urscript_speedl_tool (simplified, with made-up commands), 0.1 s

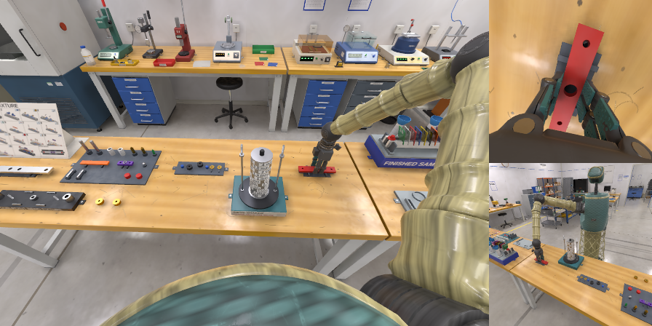R 380 746 683, 0 100 -1, -3 -1 -100, 35. Base. Head -15 46. Camera 781, 0 72 69, 100 0 0

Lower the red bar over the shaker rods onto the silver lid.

speedl(in_tool([0.002, 0.003, 0.003, 0.00, 0.00, 0.00]), a=5)
rq_move(209)
set_base([0.000, 0.000, 0.00])
set_head([0.00, 0.00])
